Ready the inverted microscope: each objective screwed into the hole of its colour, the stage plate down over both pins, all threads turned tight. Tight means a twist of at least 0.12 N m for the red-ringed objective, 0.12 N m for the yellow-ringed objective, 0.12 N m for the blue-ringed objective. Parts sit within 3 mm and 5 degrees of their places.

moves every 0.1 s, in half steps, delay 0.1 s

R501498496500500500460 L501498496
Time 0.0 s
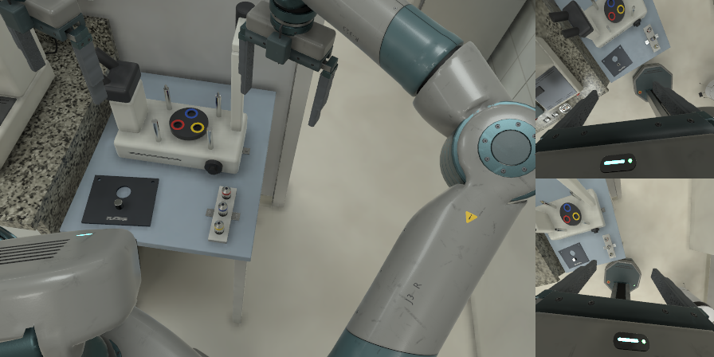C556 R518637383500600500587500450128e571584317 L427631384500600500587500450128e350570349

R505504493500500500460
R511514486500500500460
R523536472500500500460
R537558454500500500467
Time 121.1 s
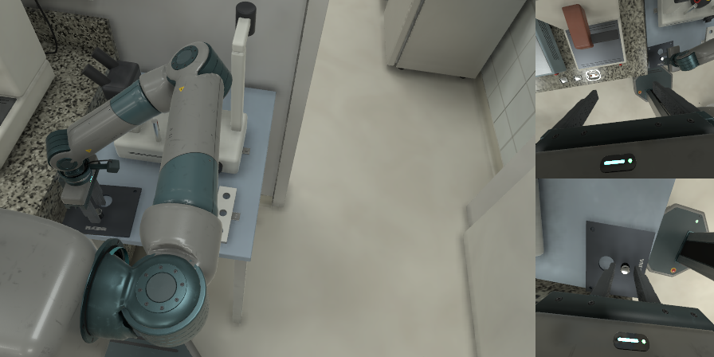C556 R410750386500600500496500400043e481639402 L342631392500600500599500486128e283570330

R501516498
hold
hold
R501498498500500500460
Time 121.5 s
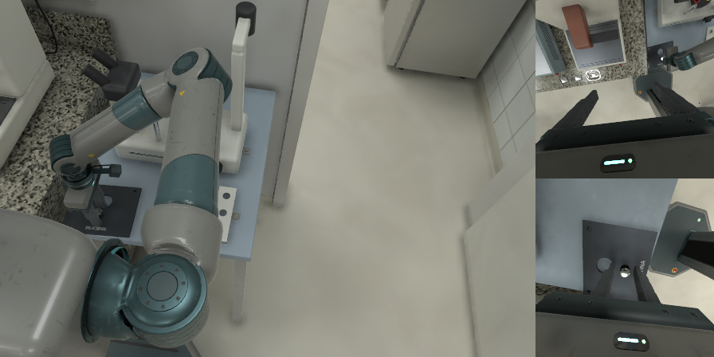C556 R410753386500600500495500400043e481643402 L342631392500600500599500486128e283570330

R501498498500500500460
R501498498500500500460
R500498500502500499479
hold
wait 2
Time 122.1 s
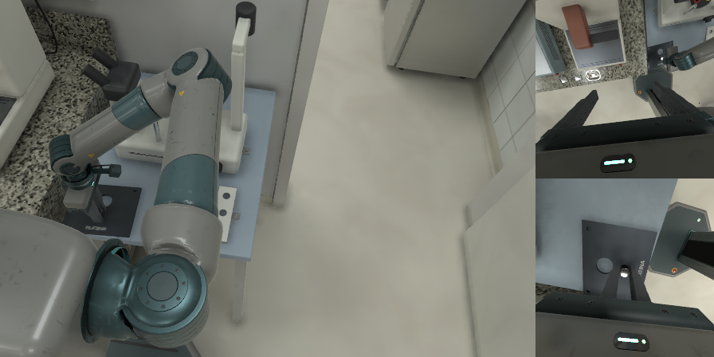C556 R410753386500600500496500400022e481643402 L342631392500600500599500486128e283570330

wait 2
R501486498
R501472498
R501442498e508454500
R506414498e516434498
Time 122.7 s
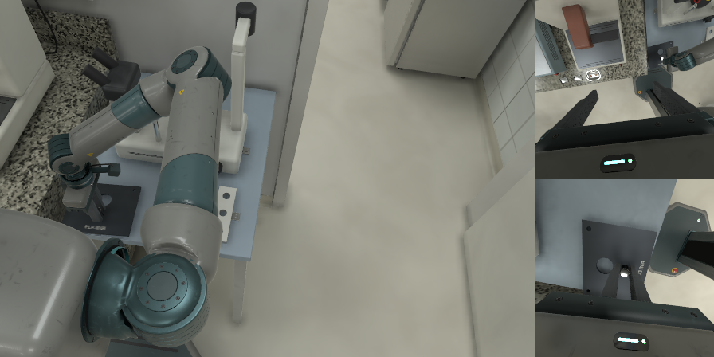C556 R409751386500600500495500400022e481642402 L342631392500600500599500486128e283570330

R518388497e530416494
R535376499500502500500e549406489
R558380501e576408484
R581392501500504500500e593416477
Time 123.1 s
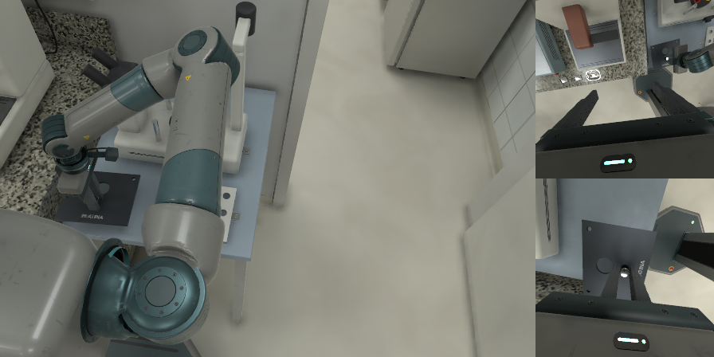C556 R412735386500600500495500400022e485630401 L342631392500600500599500486128e283570330

R599406500e612426470
R610418502500504500500e618432462
R616424502e624442455
R619428504500504500500e626446446
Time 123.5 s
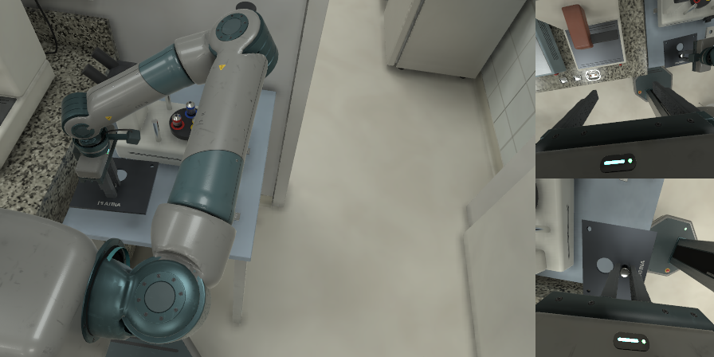C556 R428720386500600500493500400022e502617397 L342631392500600500599500486128e283570330

R619428510e629452439
R617432521e625462434
R607440546500504500500e609470436
R592450573
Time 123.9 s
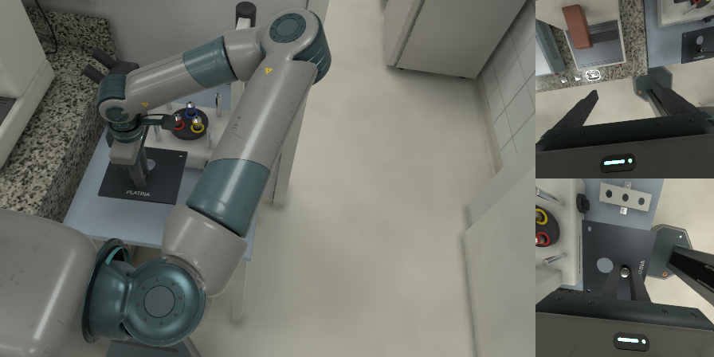C556 R444710388499600500492500400022e523609387 L342631392500600500599500486128e283570330

R570464601
R548476618501504498500
R530488629
R521492633502504499500e478522520
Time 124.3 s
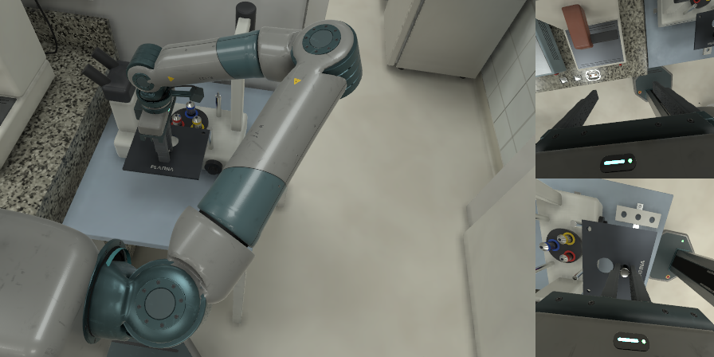C556 R458704405500600499490499401022e534608380 L342631392500600500599500486128e283570330

R517494634e473522524
R515494635e466522528
R516496632e461528531
R515496628e455528533
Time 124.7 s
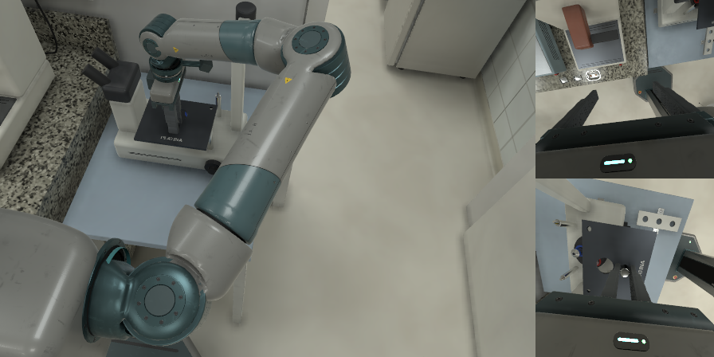C556 R461704426500600499489499401022e531611384 L342631392500600500599500486128e283570330

R513500610e456528530
R510506584
R506510552
R502512524
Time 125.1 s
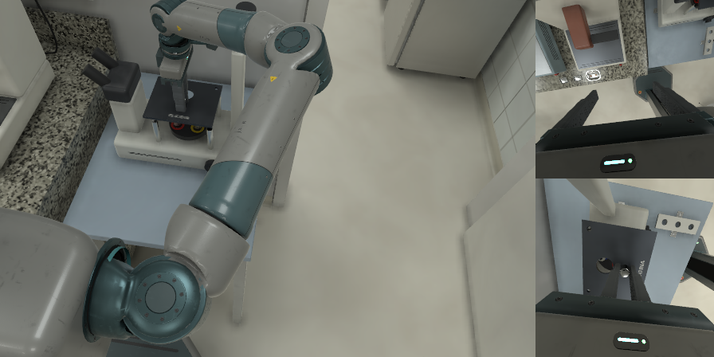C556 R462704443499600499489499401022e525616388 L342631392500600500599500486128e283570330

R502506508
hold
hold
hold
R502504499502502499500
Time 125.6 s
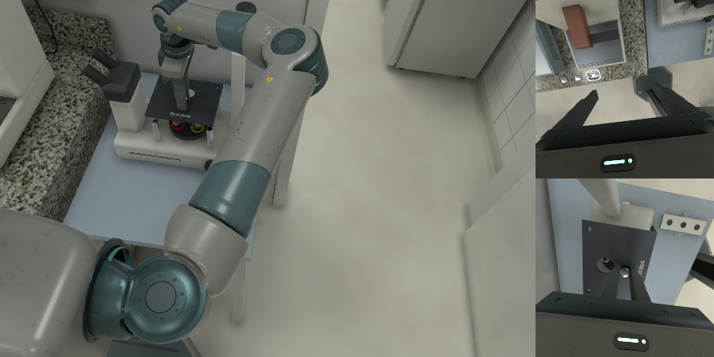C556 R463706446500600500489500401022e523618389 L342631392500600500599500486128e283570330

R502510499
R504518499504500499500
R504518499504500499500
R504518499
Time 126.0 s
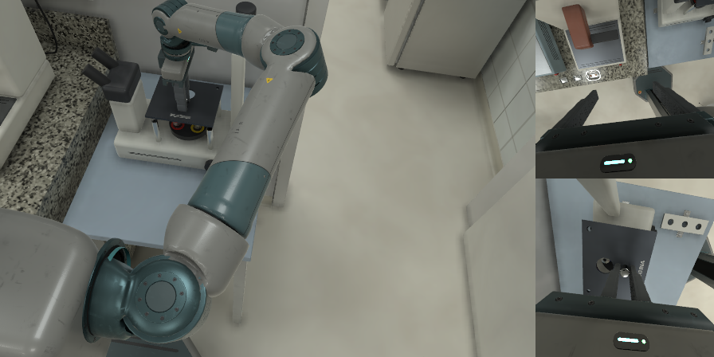C556 R463708446500600500488500401022e523619390 L342631392500600500599500486128e283570330

R501514498
R501514498
R501512498
R501512498
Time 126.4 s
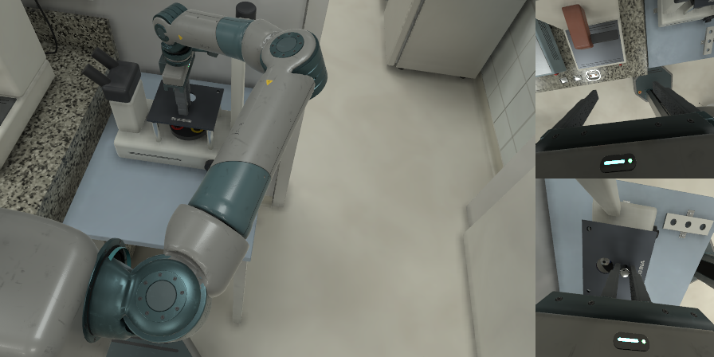C556 R463712446500600501488501401022e523620390 L342631392500600500599500486128e283570330

R501510498
hold
hold
hold
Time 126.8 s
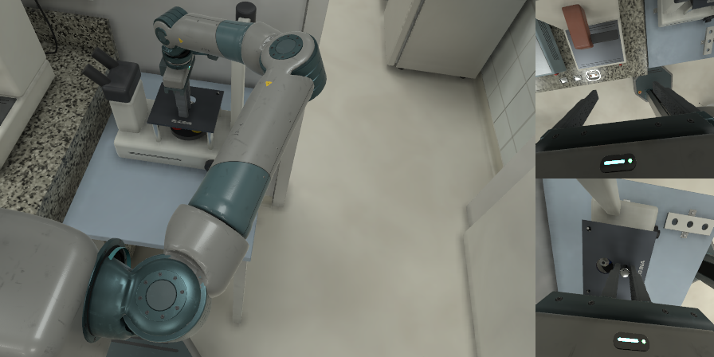C556 R463714447500600501488501401022e523622390 L342631392500600500599500486128e283570330

R501502498502500499522
hold
hold
hold
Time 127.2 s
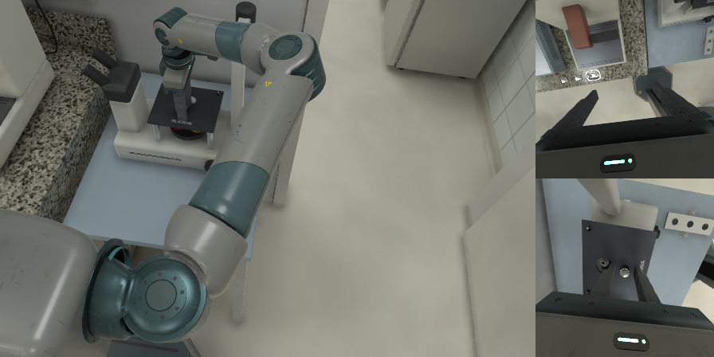C556 R463714447500600501488501401044e523622390 L342631392500600500599500486128e283570330

R501492498500500500500
R501480498
R503454495
R502422491
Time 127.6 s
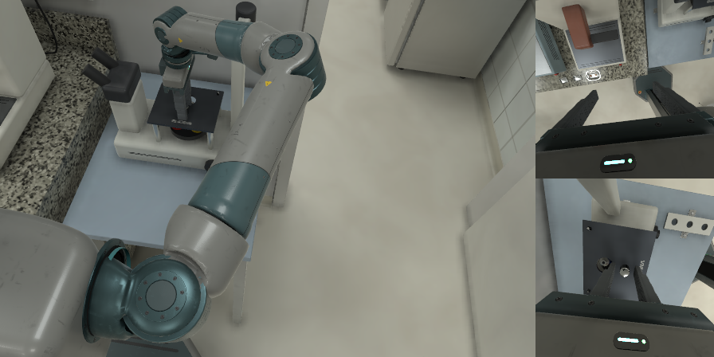C556 R463713447500600501488501401044e523621390 L342631392500600500599500486128e283570330

R504400474e509440481
R503390450
R505404434
R507426432
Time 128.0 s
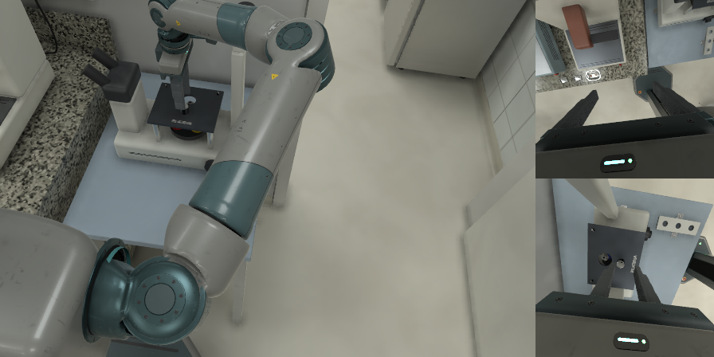C556 R463698442500600502488502401044e525613387 L342631392500600500599500486128e283570330

R506450445
R504470462
R502482477
hold
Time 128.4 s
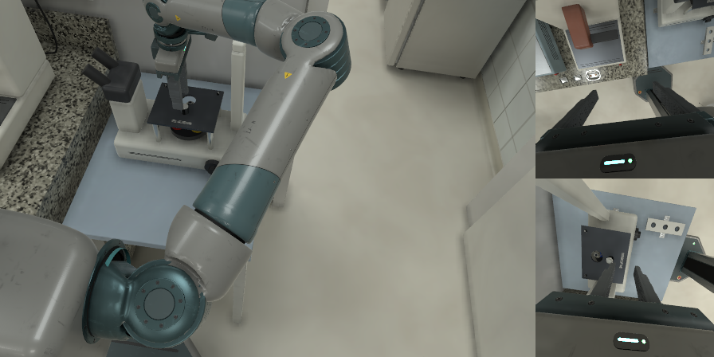C556 R464690434500600502488502401044e530606382 L342631391500600500599500486128e283570330

hold
hold
hold
hold
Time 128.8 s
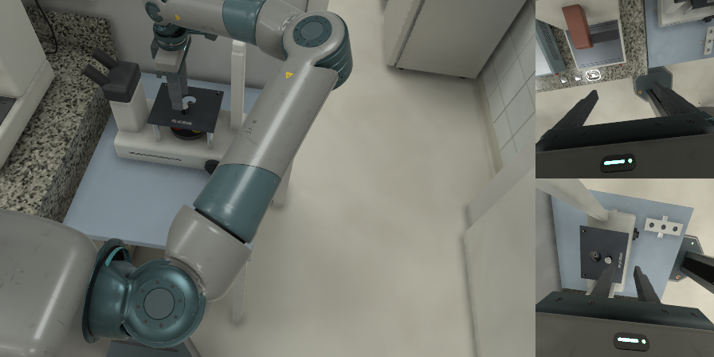C556 R464689433500600501488501401044e531605382 L342631392500600500599500486128e283570330

hold
hold
hold
hold
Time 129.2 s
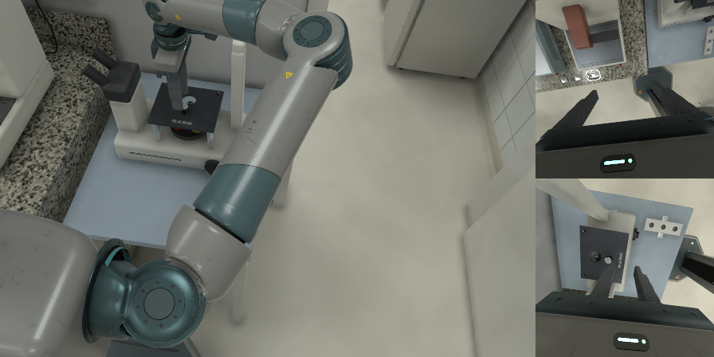C556 R464689433500600501488501401044e530605382 L342631392500600500599500486128e283570330

done
